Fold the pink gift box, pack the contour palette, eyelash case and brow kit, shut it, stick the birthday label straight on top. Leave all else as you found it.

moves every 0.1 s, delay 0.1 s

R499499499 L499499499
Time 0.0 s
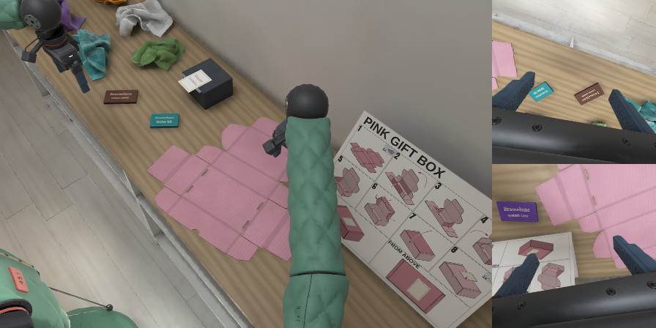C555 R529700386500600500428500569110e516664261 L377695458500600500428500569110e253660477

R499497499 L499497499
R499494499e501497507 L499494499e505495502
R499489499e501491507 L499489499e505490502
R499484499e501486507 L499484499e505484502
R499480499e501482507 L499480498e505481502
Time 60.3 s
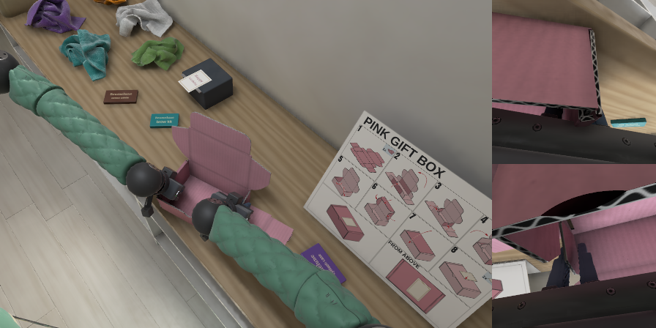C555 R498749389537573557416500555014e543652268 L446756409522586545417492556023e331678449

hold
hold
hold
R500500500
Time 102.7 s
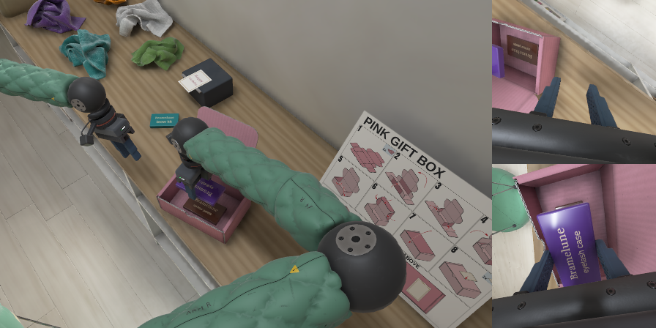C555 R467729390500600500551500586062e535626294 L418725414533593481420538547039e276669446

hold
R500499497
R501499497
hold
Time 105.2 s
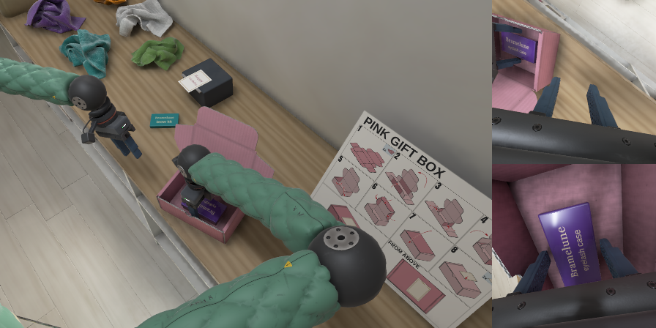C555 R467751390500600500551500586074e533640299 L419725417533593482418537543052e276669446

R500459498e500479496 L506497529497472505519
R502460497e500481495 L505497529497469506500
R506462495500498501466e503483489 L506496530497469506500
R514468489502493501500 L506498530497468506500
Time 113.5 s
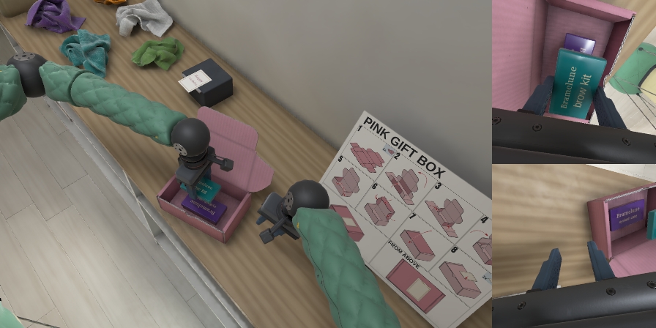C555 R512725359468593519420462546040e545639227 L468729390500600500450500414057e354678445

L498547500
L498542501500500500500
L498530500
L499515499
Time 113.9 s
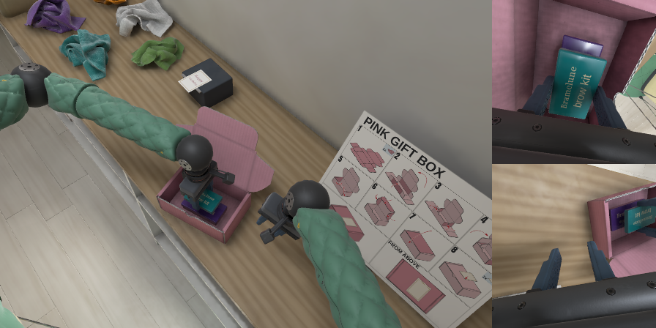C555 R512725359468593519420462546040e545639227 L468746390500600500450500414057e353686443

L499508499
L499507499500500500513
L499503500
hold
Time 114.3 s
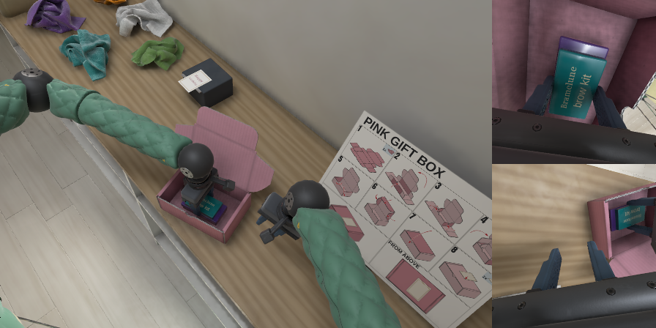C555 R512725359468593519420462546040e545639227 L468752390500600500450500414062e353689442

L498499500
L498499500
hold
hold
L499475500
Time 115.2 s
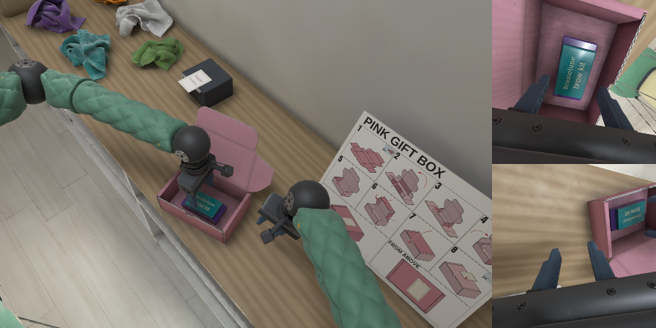C555 R512725359468593519420462546040e545639227 L468734390503600495451497413070e352683444

L483455523479495487500
L477463533477495485500
R499498502499502501505 L475467536477495485500
R500494508494511506500 L474469538477495485500
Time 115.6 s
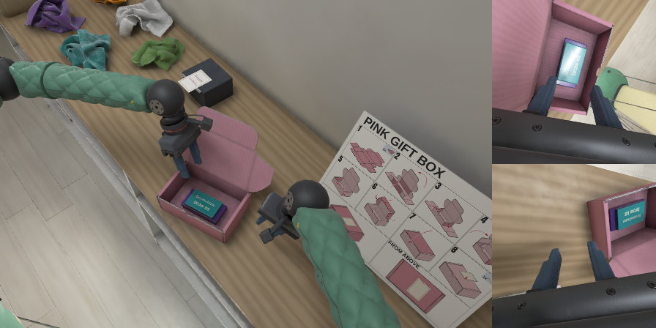C555 R512725359468593519420462546040e545639227 L461717400523592467454480413050e331684448

R501490515489521511500 L476470538477495485500
R502488521487526514500e502496532 L477472542478495486500
R502488522486527514500e502497531 L481476545481496488500e465512493
R502487523486528514500e501498530 L494490548488497492500
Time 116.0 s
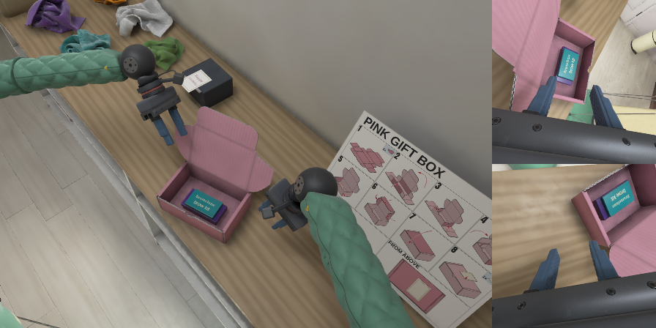C555 R513722366458589516444460573045e545638233 L452705416542571444454463419050e307689447

R502488522486527514500 L509507546
R504491521487526514500 L522524526
R506492522487527514500 L530532505500500500500
R507494522487527514500 L530538483
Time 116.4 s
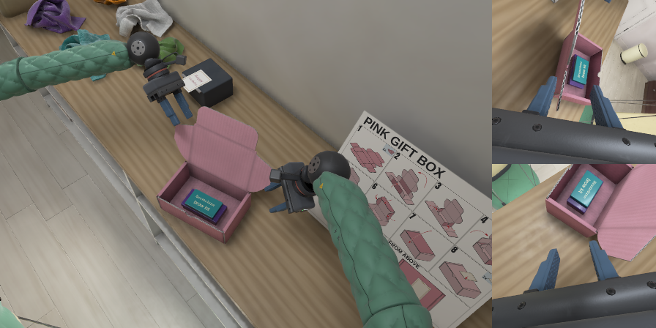C555 R514718376447583517485470594045e546637242 L457709432547564439454459421050e306693446

R507495522487527514500e499502526 L526535472500500500460
R507497523487527514500e499503526 L515521478501500500460e519512494
R508498523487527513500 L504506491501500500460e511502497
R508499523488525512500 L498498500500499500460
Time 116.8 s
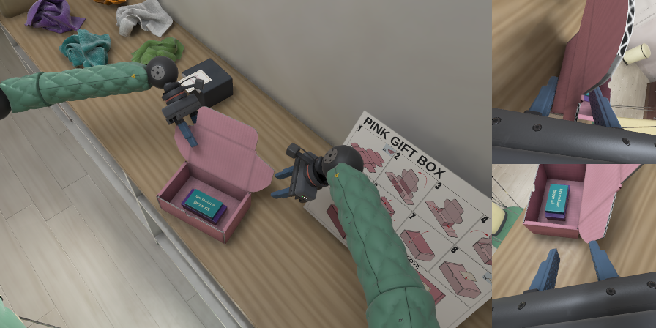C555 R518716386439575525527491596045e546637249 L466721424546565439454459421036e315700443

R509503521489521511500 L496501499501500499475
R511502522494513507500 L495496494509500494500
R507503522 L492493488517500490500
R487505522 L490494484521500488500
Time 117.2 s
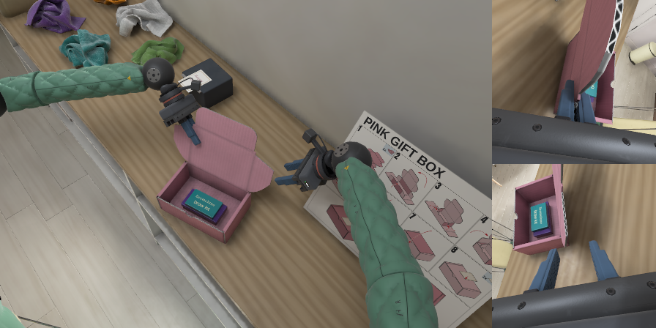C555 R523718395436570531550508586045e545639255 L465720422550567445452468418003e313699443

R469505520e496506531 L489495484520500488500
R471502504501500499500e498502514 L492496490512500493500
R484498486502500498500e501501495 L496497496505501497500
R492498478e501501487
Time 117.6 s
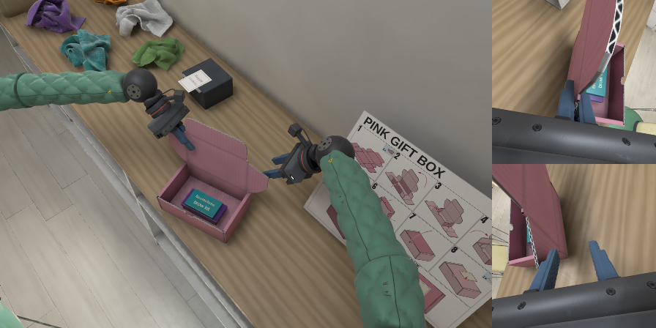C555 R514720399437570532550507586045e545640262 L462719417559571461450494414003e304697444

R490497479
R485499482
R482495486
R476497489
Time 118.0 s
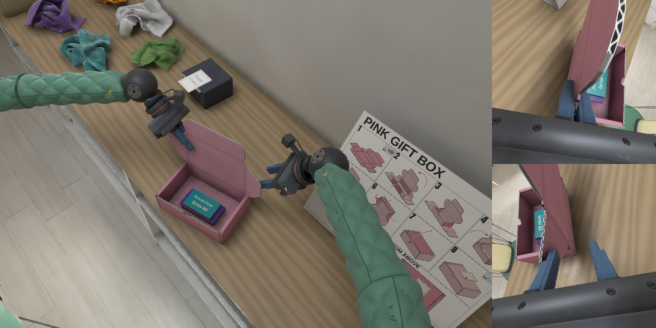C555 R509719392437571533550505586044e545638254 L462719417558571460448495415003e304697444

R473498494
R473498499
R475498505e499500517
R476498510e498499523
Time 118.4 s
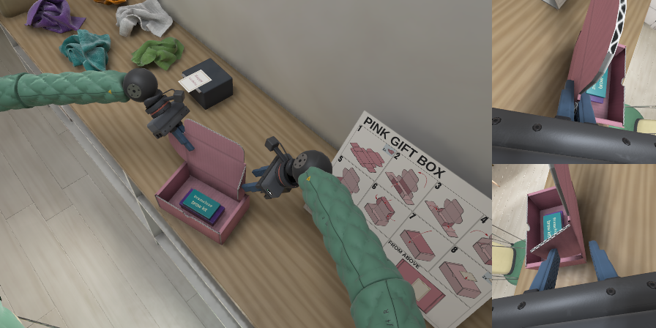C555 R499719390437571533550505586045e545637252 L462719417558571460448494415003e304697444

R478498515e497500528
R485500514
R493497512
R499499508
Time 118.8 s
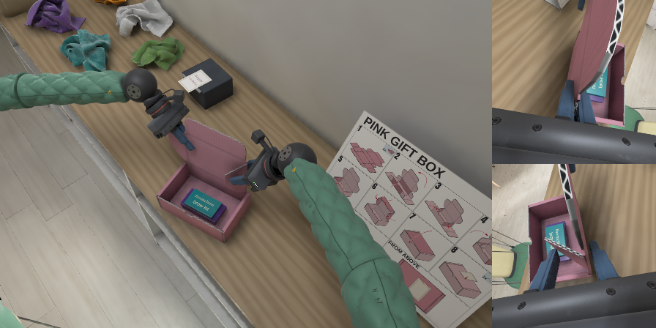C555 R492719396437571532550505586045e545636259 L462719417559571461449495414003e304697444

R502499507500500500460
R502499504500500500460
R500499501500500500460
R500499500500501500460
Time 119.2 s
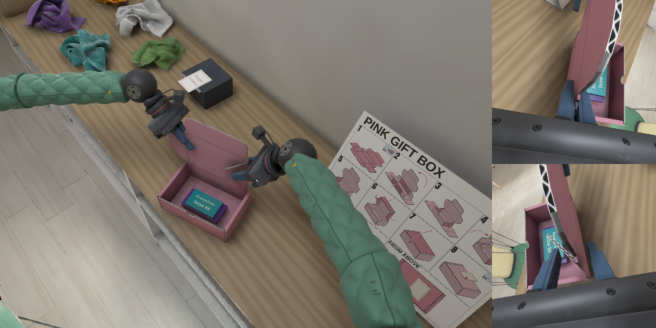C555 R493719398437571532550506587029e544636262 L462719417559571461450495413003e304697444

R500498500
hold
hold
hold
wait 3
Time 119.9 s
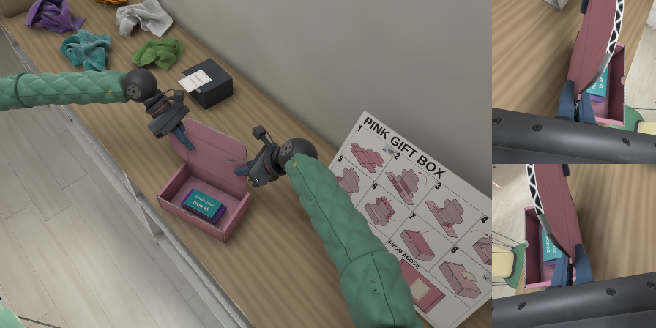C555 R493719398437571532550506587007e544637262 L462719417559571461449495414003e304697444

hold
R500498499
hold
hold
L498499500500499500527
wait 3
R499498499
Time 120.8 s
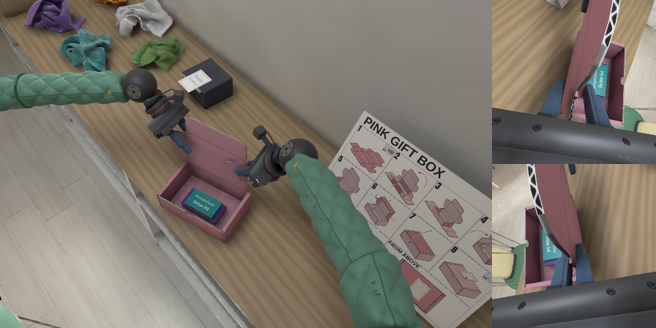C555 R493719398437570532550506586007e544637262 L462719417559571461450494414030e304697444

hold
L491499503
L475499510
L463498516
L458497517
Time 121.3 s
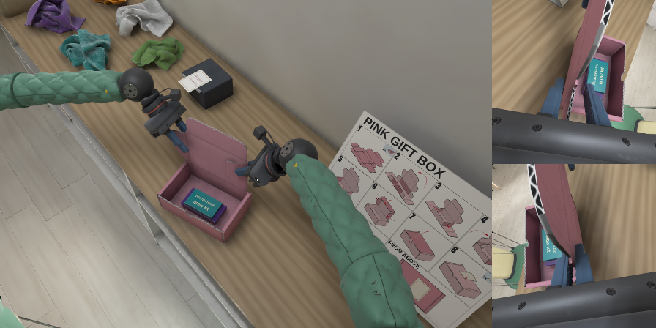C555 R494719398437570532550506586007e544637262 L458719419559571461450495414030e299696443

L464498509
L475498494
L487498480
L495498474
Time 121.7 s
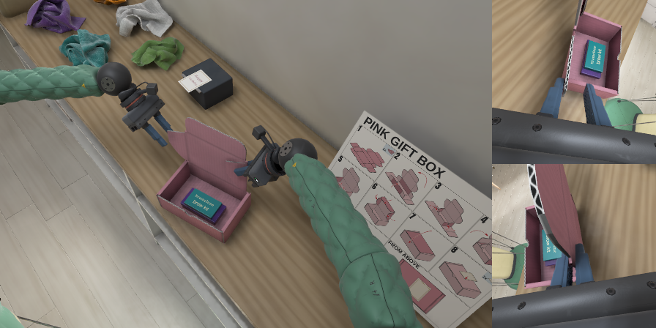C555 R493719398437571532550506586007e544637261 L444719423559571461450495414030e285694442

L502498473e509502501
L510497473
L516496478
L518497485
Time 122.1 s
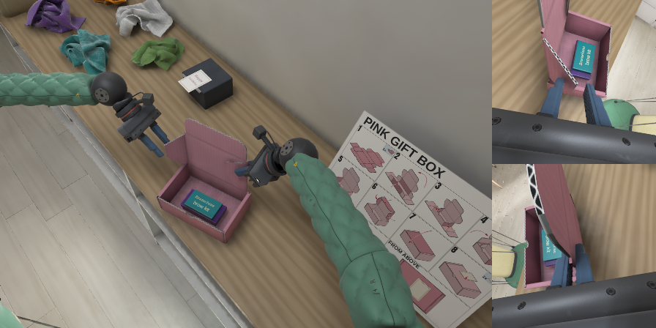C555 R493719398436571531549506587007e544637262 L444718412559571462450495413030e286694442

R498498498503501499500 L513499490501501499500
R496499495506500497500 L503502489503501498500
R495499493508500495500 L495505486505500497500
R494499492509500495500 L491507485505500497500
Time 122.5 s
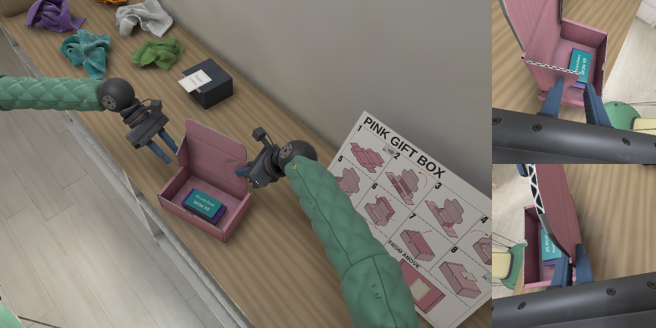C555 R493719398438571534550502587007e545637260 L449719407560571462449497414030e291696442

R494499493509501495500 L491508486505500497500
R495500493509501495500 L492510487505500497500
R496500494509500495500 L493511488505500496500
R496501493509500495500 L494512488505500496500
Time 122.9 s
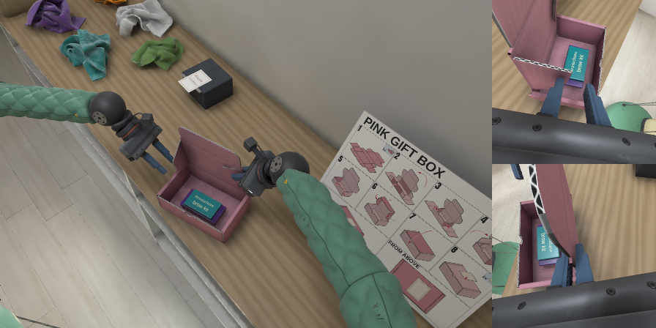C555 R491720394444570544550487586007e545637253 L446722402563571468450506414030e287697441

R495501493509500495500e501503492 L494512489505500497500
R495501493509500495500e500502495 L494512490506501497500
R495501493509500495500 L494514491506500497500e497506497
R495501493509500495500 L495515492505500497500e498507496
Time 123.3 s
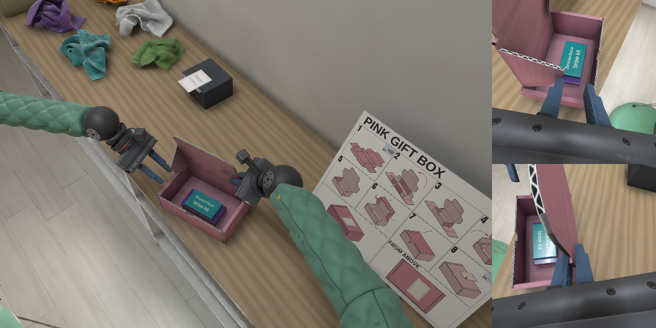C555 R490721392449568552548472583007e546636248 L444728398567570473450515415030e284700439

R495501494508500496500 L497509494504500498500
R496503494508500496500 L497507496
R495502493509500495500 L499501499
R495502493509500495500
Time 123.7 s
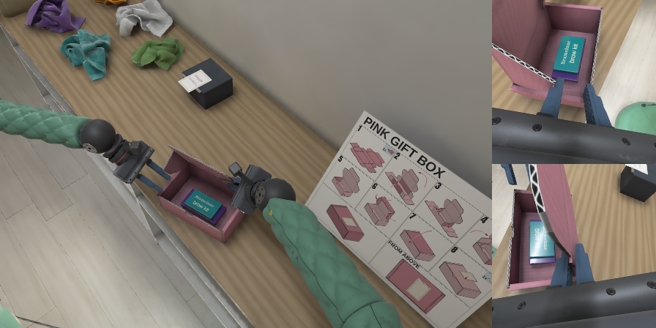C555 R488722389454565561546459579007e546636244 L442733395569569477451521416030e282702437

R495503493509500495500
R495504494509500495500
R494505494509500494500
R494507494508499494500
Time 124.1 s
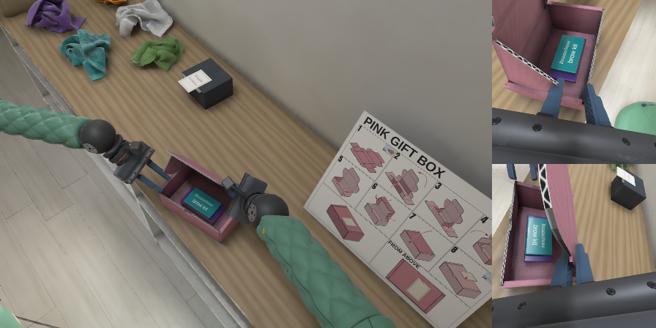C555 R487723387458558570543445572007e546635240 L442733395568569477451521416029e282702437

R492508494507498494500
R493509494507499493500e495465533
R496509495507500493500e493454541
R497510496506499492500e495474531
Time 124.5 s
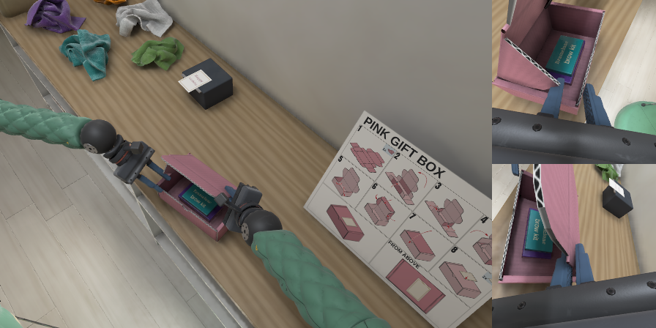C555 R486724385462550578540433562007e545627243 L442733395568570477451520415029e282702437

R497510496504499493500e497491522
Re499495516
Re499497514
hold
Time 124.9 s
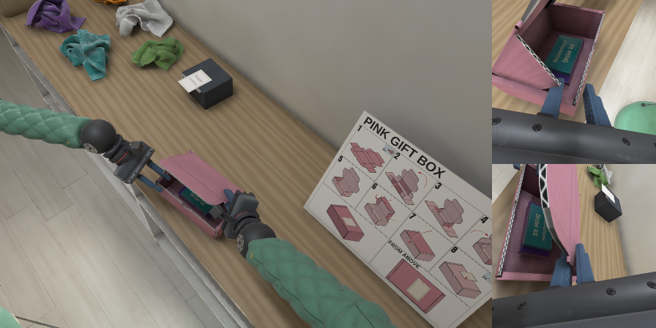C555 R485725383465544583536425555008e544622248 L442733395568570477451520415029e282702437

hold
R498505500e499496513 L493490502
R498504500e499497512 L485483504
R497504500496501497500e497492519 L477477508
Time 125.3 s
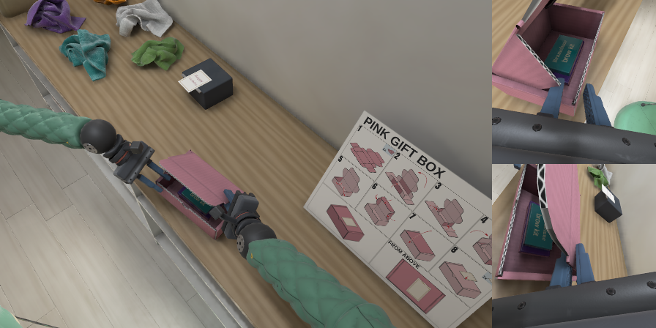C555 R485725383465544583536425555008e544622247 L441733396568570477451520415029e281702437

R495504501497502497500e496487524 L473476510
R494504502497502497500e495485528 L476476512
R493499505499503499500e497493521 L482476512500500500540
R494500502500504500500e499501514 L489468515502500504540
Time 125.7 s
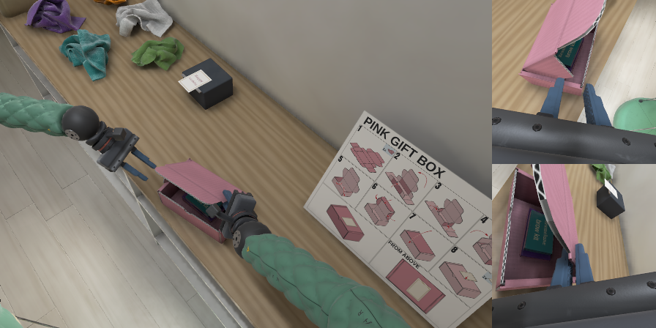C555 R484726384468547582536426557006e542616254 L432723400568569477451521415030e271693437

R496500501500503500500e499503512 L495459519505500508540
R497500501500503500500e500505509 L502454521509500514534
R497501502500504500500e500506510 L510457517511499518500
R496501502500504500500e500505511 L525468507512499520500
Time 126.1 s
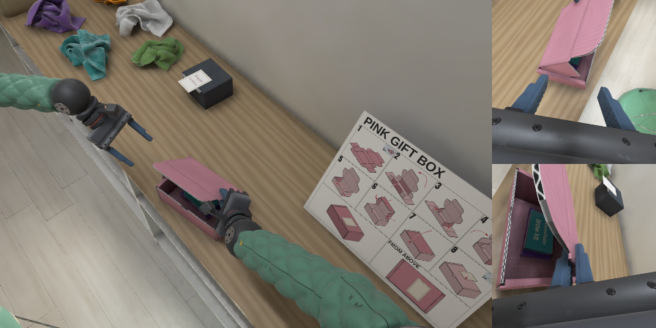C555 R482727385472548583538426555006e542614258 L429708408560578482449521417076e274683442

R496502502500503500500e500506511 L538481497512499521500
Re500506508 L545490490513499521500
L546494487513499520500
L542498487512499519500
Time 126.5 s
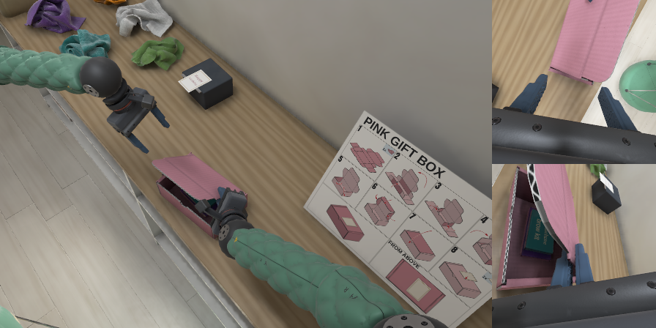C555 R481727387476547585540425553006e541614261 L443699409535594498444519420076e308675451

L535502489510499517500
L522503492507499512500
L510502496504500506500
hold
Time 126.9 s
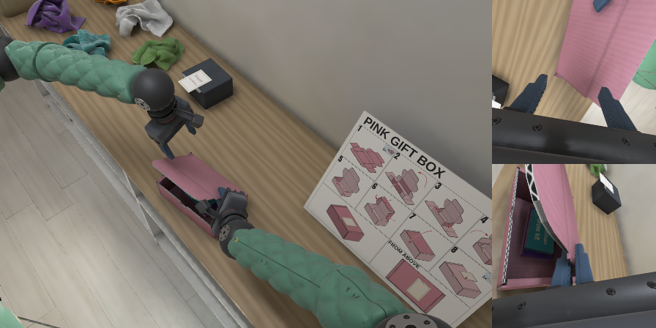C555 R481727386475547585540425553006e541614261 L458700405512599512440517421076e339668451

L498499500
hold
hold
L503505492500501500500
